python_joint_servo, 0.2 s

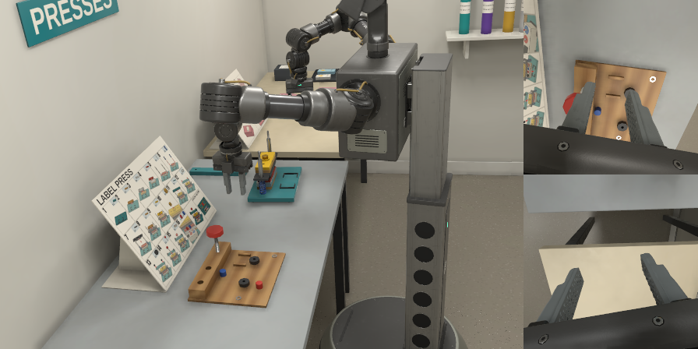R joints 121 55 -127 113 -73 11 34, 461 -412 1000, 0 0 -100, 94 35 0, 67. L joints 115 48 -119 129 -72 7 80, 420 320 992, 0 0 -100, -100 -5 0, 36. Torso joints 756. Base. Camera -310 1677 1759, 39 -82 -43, -92 -38 -9
right.servo_j([2.108, 0.966, -2.221, 1.979, -1.273, 0.190, 0.588])
right.gripper.move(0.067)
left.servo_j([2.014, 0.843, -2.084, 2.245, -1.255, 0.116, 1.401])
left.gripper.move(0.036)
torso.move(0.756)
base.move(0.000, 0.000, 0.000)

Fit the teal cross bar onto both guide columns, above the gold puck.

right.servo_j([2.109, 0.965, -2.220, 1.982, -1.275, 0.191, 0.592])
left.servo_j([2.016, 0.845, -2.083, 2.250, -1.256, 0.116, 1.403])
base.move(0.009, 0.000, 0.107)
